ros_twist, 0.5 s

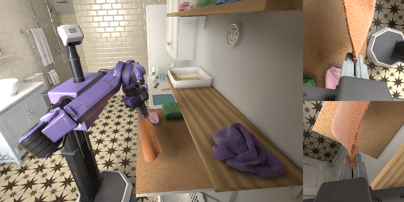R 481 -252 1274, 27 17 -95, 55 78 29, 7. L 403 98 1138, 12 -36 -93, -99 -11 -9, 6. Base. Camera 597 -817 1647, -12 87 -47, 99 12 -3

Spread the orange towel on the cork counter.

right_twist: {linear: {x: -0.002, y: -0.023, z: -0.055}, angular: {x: 0.07, y: 0.17, z: -0.65}}
right_gripper: {position: 0.004}
left_twist: {linear: {x: 0.000, y: 0.024, z: 0.061}, angular: {x: 0.29, y: -0.03, z: 0.10}}
left_gripper: {position: 0.003}
cmd_vel: {linear: {x: 0.000, y: 0.000}, angular: {z: 0.000}}
